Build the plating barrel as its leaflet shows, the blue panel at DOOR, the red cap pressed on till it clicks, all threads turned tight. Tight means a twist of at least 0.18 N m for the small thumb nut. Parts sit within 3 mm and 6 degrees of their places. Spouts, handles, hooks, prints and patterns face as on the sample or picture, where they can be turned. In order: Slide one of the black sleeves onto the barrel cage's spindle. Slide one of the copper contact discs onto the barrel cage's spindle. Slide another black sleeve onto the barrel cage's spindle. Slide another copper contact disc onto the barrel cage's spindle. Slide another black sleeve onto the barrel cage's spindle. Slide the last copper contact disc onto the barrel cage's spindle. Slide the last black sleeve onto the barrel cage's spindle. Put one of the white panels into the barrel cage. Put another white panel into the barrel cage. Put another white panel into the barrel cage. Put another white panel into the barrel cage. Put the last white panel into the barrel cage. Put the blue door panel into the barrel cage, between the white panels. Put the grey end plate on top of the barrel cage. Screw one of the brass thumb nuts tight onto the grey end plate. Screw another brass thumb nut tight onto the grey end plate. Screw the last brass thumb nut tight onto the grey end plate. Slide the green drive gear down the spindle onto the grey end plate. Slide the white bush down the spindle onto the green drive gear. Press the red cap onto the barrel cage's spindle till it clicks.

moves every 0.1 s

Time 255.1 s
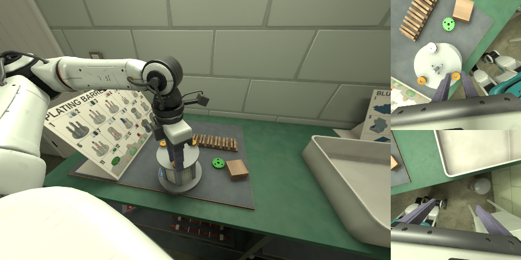C538 R615554246500600500584500446128e604491172 L485586314500600500561500420034e411523323 E532538

L500500500500449500500
L500500500500449500500e500494498
L500500500500449500500
L500500500500449499500
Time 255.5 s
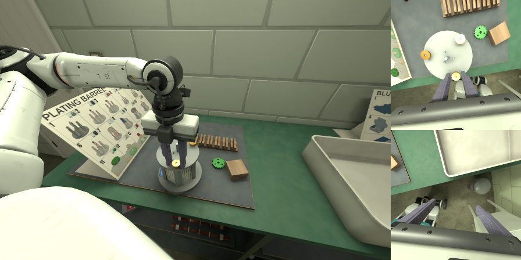C538 R615554246500600500584500446128e604491172 L485586314500600500597500477034e411521322 E532538

L500500500500449499500e499496498
L500500500500449500500
L500500500500449500500
L500500500500448500500e500495498
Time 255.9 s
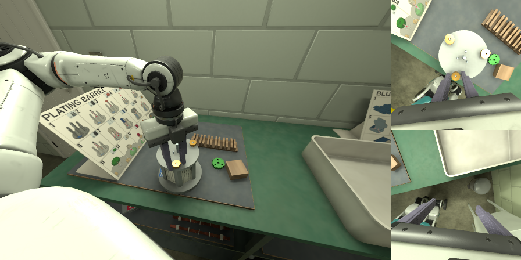C538 R615554246500600500584500446128e604491172 L485586314500600500585500552034e410520322 E532538

L500500500500448500500
L501500500500449499500
L500500500500449499500e499494497
L499500500500449500500
